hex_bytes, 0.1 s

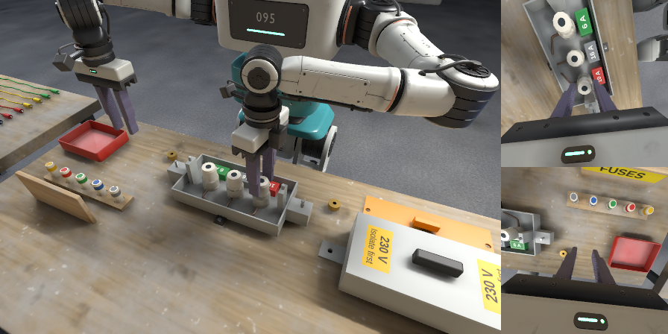R -321 392 576, 0 100 0, -91 0 40, 37. L 14 445 426, 0 100 0, 56 0 83, 44. Base. Camera 521, -1 68 73, 100 2 0

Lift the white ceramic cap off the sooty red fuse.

800800800800800800B528008008007FF801A98A70800800800
